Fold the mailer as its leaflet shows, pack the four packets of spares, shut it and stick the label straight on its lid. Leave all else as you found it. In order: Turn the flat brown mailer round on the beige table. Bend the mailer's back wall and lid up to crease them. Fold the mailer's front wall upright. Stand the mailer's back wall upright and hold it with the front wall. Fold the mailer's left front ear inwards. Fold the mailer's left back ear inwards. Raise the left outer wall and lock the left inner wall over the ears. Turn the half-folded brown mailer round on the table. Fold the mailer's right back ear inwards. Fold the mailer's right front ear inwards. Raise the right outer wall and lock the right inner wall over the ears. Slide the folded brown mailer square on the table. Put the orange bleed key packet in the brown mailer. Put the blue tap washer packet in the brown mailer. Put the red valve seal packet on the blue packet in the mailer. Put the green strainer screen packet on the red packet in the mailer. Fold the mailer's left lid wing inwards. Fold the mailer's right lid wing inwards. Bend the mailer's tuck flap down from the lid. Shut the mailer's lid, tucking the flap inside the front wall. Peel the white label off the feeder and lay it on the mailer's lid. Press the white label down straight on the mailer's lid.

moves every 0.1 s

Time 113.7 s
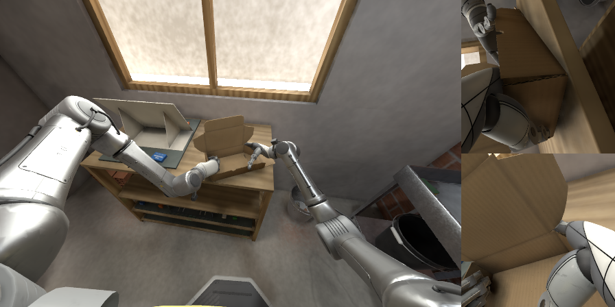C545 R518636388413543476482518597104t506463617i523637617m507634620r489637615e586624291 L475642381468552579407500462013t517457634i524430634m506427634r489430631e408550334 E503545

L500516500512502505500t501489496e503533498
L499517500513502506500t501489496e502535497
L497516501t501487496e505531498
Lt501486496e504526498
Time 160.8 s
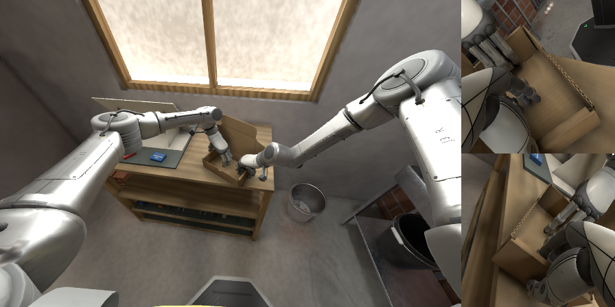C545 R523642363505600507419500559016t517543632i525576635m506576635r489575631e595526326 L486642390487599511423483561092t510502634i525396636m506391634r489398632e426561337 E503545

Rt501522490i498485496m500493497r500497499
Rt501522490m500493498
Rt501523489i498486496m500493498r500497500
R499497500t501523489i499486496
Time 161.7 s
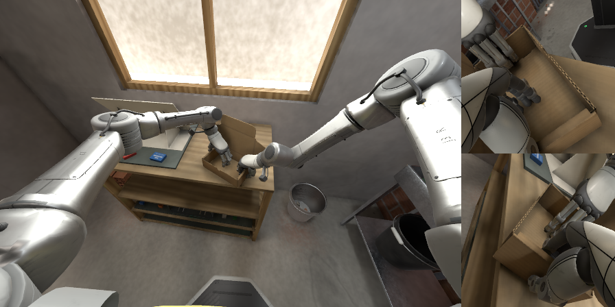C545 R523642362505600507419500559004t519549631i525569634m507570634r489570630e595526326 L486642390487599511423483561092t510502634i525396636m507392634r489398632e426561337 E503545

Rt501525487i498486495
Rt500525488i499485495m499493498
Rt500525487i499484494m499492497r500497499
R500496500t500525486
Rt500526486
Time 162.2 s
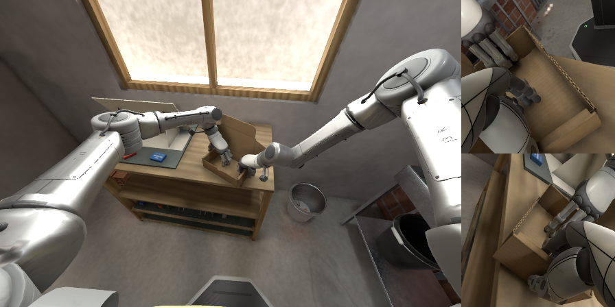C545 R523642362505600507419500559004t519549632i525569634m506569634r489570630e595525326 L486642390487599511423483561092t510502634i525396636m507392634r489398632e426561337 E503545

Rt500526486
R499498499t500518491i498489496m500494498
R499499499t500505498i499497499m500498500r500499500
R500500500501500499500t500499500i500501500m500501500r500501500
R500500501504500497500e485494504
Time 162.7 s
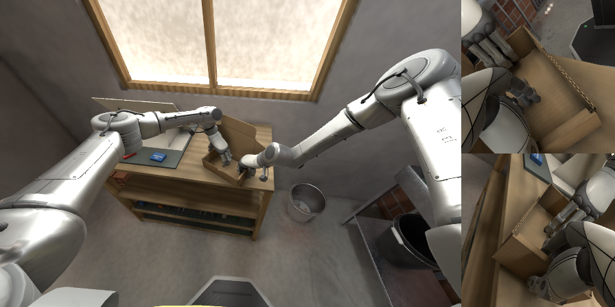C545 R523642362506600507419500559007t518547632i525570635m506570635r489570631e595525326 L486642390487599511423483561092t510502634i525396636m506392634r489398632e426561337 E503545

R499499502508500494500t500502499
R499500504512501492500i500499500m500499500e469490507
R499500505514501490500m500499500r500499500e472493506
R500501506515500489500t501505499i500498500m500498500r500498500e472498506
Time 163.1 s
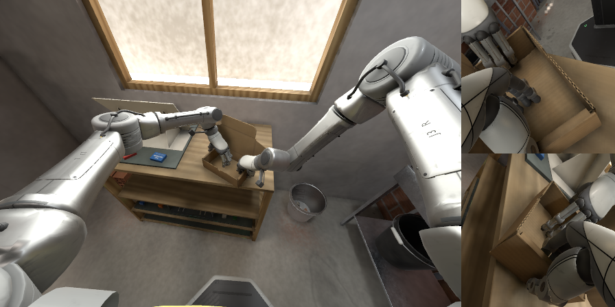C545 R524642364516596522420500560009t518545633i525570635m506570635r489571630e584521329 L486643391487598511423482561092t510502634i524396636m506392634r489398632e426561337 E503545

R500501506515500489500t501506498i500498500m500498500r500497500e473502506
R501501506515500489500t501508498i500497500m500498500r500497500e477506505
R501501506515501488500t502509497m500497500r500497500e481511505
R502500505515501488500i500497500e484515505
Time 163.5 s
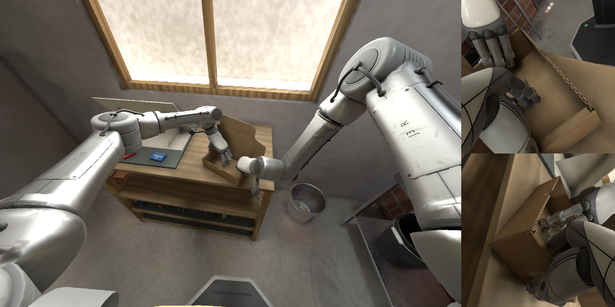C545 R524641367530586540420500560007t517544634i525567635m506568635r489568631e575522331 L486642391487598512422483561092t510503634i524396636m505393634r489398632e426561337 E503545

R502500506515500489500t502511496e487518505
R502500505515500489500m500497499r500497499e490522505
R503500505515500489500t502512495i500498499e492523505
R503500504515500489500t503513495m500497499e493527504
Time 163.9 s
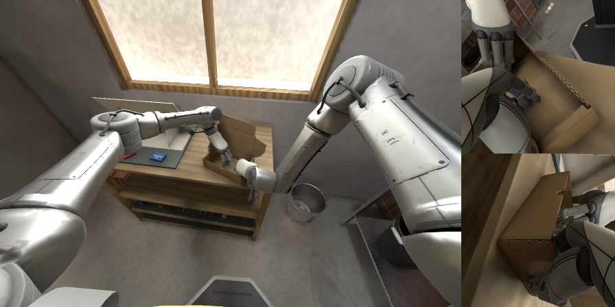C545 R526642369541573555420500560006t518544633i526566635m506567635r489568631e571529332 L486642391487598511422483561094t510504633i524396636m505392634r489398632e426561337 E503545

R503499504514500490500t503514494r500496499e496525503
R501499501509500493500t503514494m500496498e499517502
Rt503515494m500495498r500495498
Ri499497499r500494498
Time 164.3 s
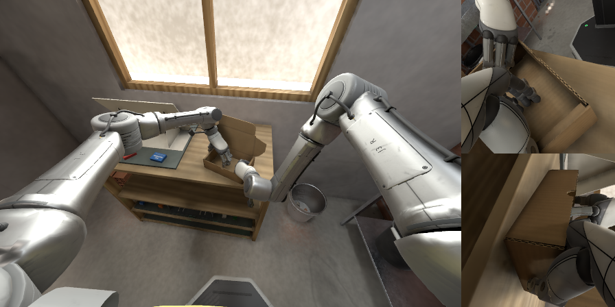C545 R527642371548559564420501560006t518545633i526567634m507568635r489568631e570536333 L486643391487599511422483561094t510504634i525396636m505391634r489398632e426561337 E503545

Rt503516493m499494497r500493498
R501498501t500503499i499500500m500497499r499498499
R502499505502498500500t500504499i499498500
R504499508502495500500t500509497i499495499m500496499e513504499
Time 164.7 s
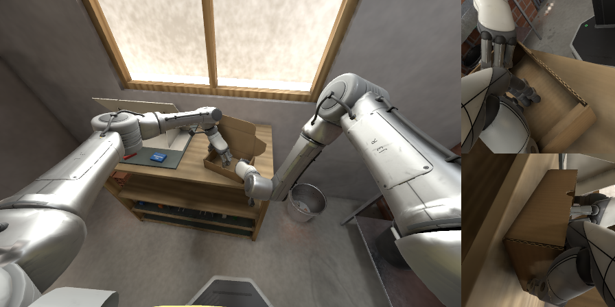C545 R528642372546559566418500558007t517544633i525566635m507567635r488568631e571537333 L486643391487599511422483561094t510504633i525396636m505391634r489398632e426561337 E503545

R505500509501494500500t501511496r500499500e519506498
R505500511501494499500t501512496e518505498
R505500511500495499500t501512496e519506497
R505500510500495500500t501512496e517505497 Le508500502
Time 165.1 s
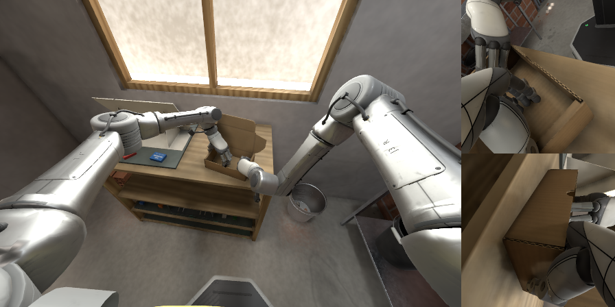C545 R529641377541559569414500551006t518544633i525565634m507567635r489568631e579537332 L486642391487599511422483561095t510505633i524396636m505391634r489398632e426560337 E503545

Rt501512496e511505498
R502500503t501512496
Rt501512496r500498499
R500500500501500499500t500511496
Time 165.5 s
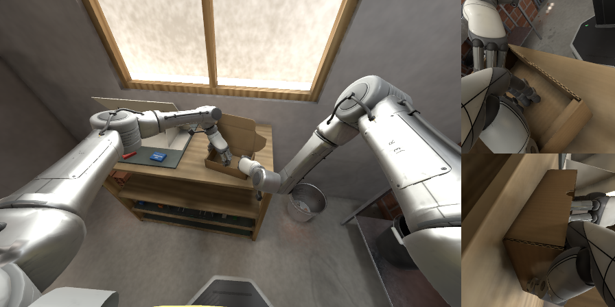C545 R530641378540559570413500549006t518544634i525565635m507567635r489568631e582538331 L486642391487599511422483561095t510505633i525396636m505391634r489398632e426560337 E503545

R500500500t500512495
Rt500512495r500499500
Rt500512495
R499502500503500498500t500512496
R499505499506500497500t500512496e499516502
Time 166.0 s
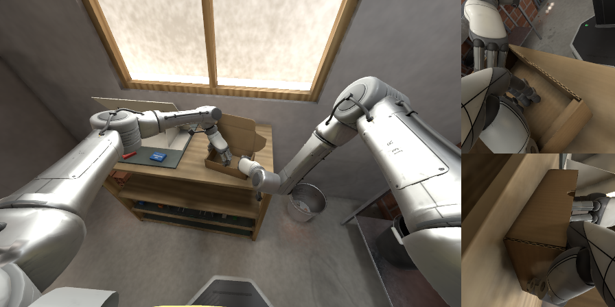C545 R529641378540557572413500549006t517544634i525565634m507567635r489568631e581538332 L486642391487598512422483561095t510505633i525396636m505391634r489398632e426560337 E503545

R499507499507500496500t500512496e500524501
R500509498508500495500t500512495i499497499e500525500
R500512498508500493500t501511496i499496499r500498499e494526501
R499513498509500492500t501511496e495528500
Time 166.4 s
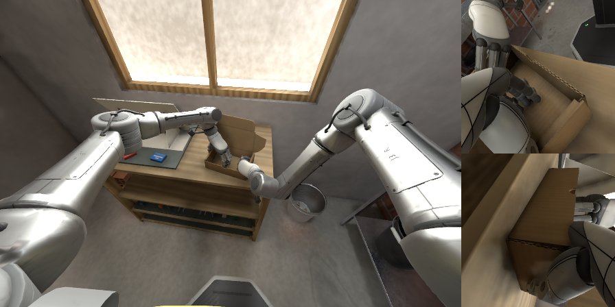C545 R529641379541553574413498550006t517543634i524564634m507567635r489568631e584544332 L486642391487598512422483560096t510505633i525396636m505391634r489398632e426560338 E503545

Rt501511496e495528500
R500515498t501512496m500497499
R500515498507499492500t501512496
Rt501512496
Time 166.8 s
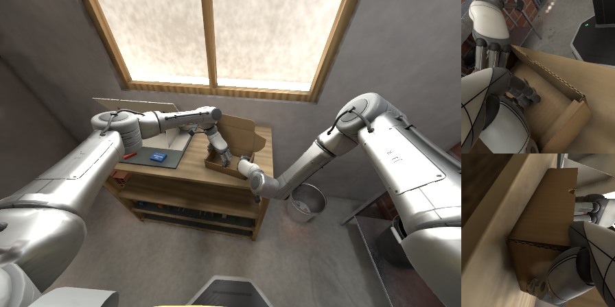C545 R529641379540553575413497550006t517543634i524564634m507566635r489568631e586547332 L486642391487598512422483560096t509506633i525396636m505391634r489398632e426561338 E503545

Rt501512496
Rt501512496
Rt501509497i500498499m500498499r500499500e487520502
R500512498507500492500t500502499i500499500m500499500r500499500e494523500
R500510498506500493500t500499500i500501500m500501500r500501500e498522499
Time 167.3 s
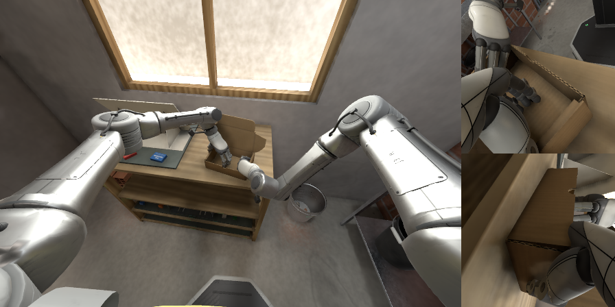C545 R529642379540554574413496550007t517542634i525564634m507566635r489568631e588548331 L486643391487598512422483561096t509506633i525396636m505391634r489398632e426561338 E503545

R500508498505500494500e499519499
R500506498505499495500i500501500m500502500r500502500e500516499
R499504498504500496500t500499500i500502500r500502500e500514499
R499502498503500497500i500502500e503513498
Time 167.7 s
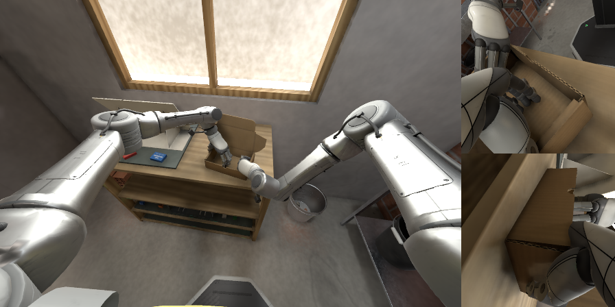C545 R529642378540554574413496550011t517540634i525566634m507568635r488570631e592551329 L486643391487599511422483561096t510505633i525396636m505391634r489398632e426560338 E503545

R499500499501499498500i500501500r500499500
R499498499500497498500i500499500m500499500e508504497
R499496499499494498500i500498500r500498500e512498496
R500494500497493499500i500498500r500498500e514496495
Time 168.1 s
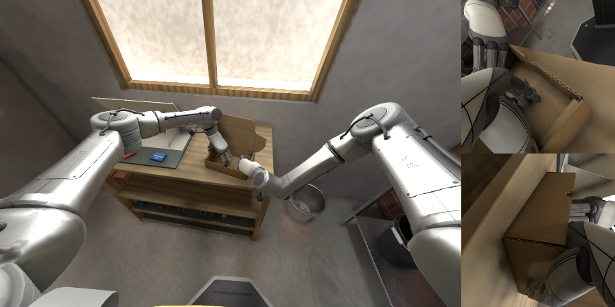C545 R529641378537556574411498546011t517539634i525566634m507568635r488569631e596551327 L486642391487599511422483561096t510505633i525396636m505391634r489398632e426560337 E503545

R501494502497493499500t500501499i500498500m500499500r500498500e513496495
R502495505497494500500e513495495
R504497509t500502499e507499497
R505498512t501503499
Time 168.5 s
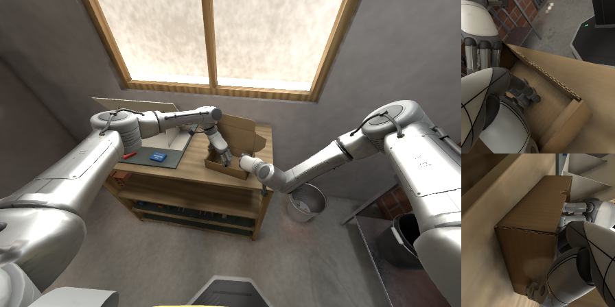C545 R530639381532559575408500539011t517538634i525564634m507567635r489567631e601549325 L486643391487598511422483561096t510505633i525396636m505391634r489398632e426560337 E503545

R505499513
R505500512
Rt501503500
hold
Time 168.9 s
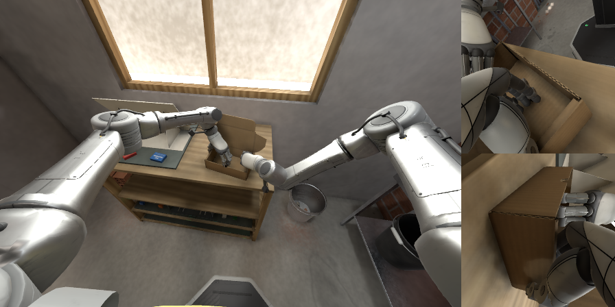C545 R531639385531559575408500539010t517539634i525564634m507567635r489567631e602549325 L486643391487598512422483561095t510505633i525396636m505391634r489398632e426560337 E503545

R501500501t501504500
Rt501504499
Rt500500499i500501501m500498500r500499500
R501503500500500500500t500499500i500498501m500495500r500496500
R501505500500499500500
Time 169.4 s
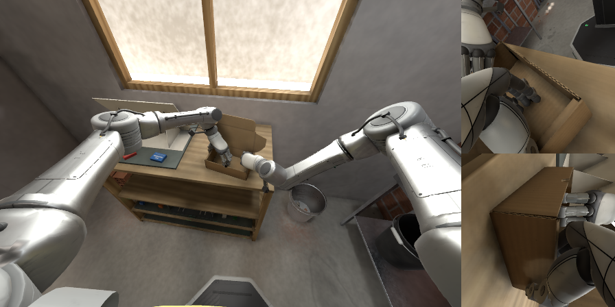C545 R531640385531559575408500538009t516538634i525563635m507563635r489564631e603550325 L486643391487598512422483561095t510505633i525396636m505390634r489398632e426560337 E503545

R501507499t500499500i500496500m500495500r500496500
R500507499501499499500t500499500i500495500m500495500r500496501
R500507498504499498500t500502499i500499499m500499499r500495501
R500506498506499498500t501507498i499497498m500499498
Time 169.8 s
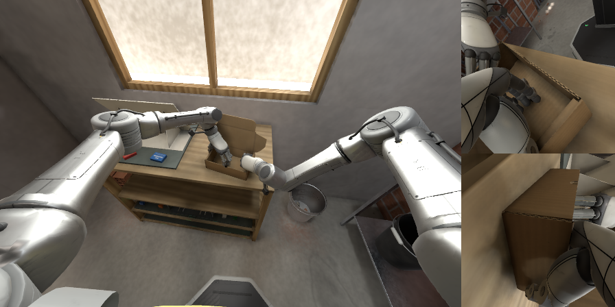C545 R531642385531555578407500537007t516537634i525561635m507561635r489560632e602552325 L486643391487599512422483561095t510505633i525396636m505390634r489398632e426560337 E503545

R500506498506500498500t501512497i499496498m499498498r500498499
R500507498506500498500t501511497r500496498e498517499
R500509497507500497500t501511497e500523497
R501511497508500496500t501511497r500497499e499524497
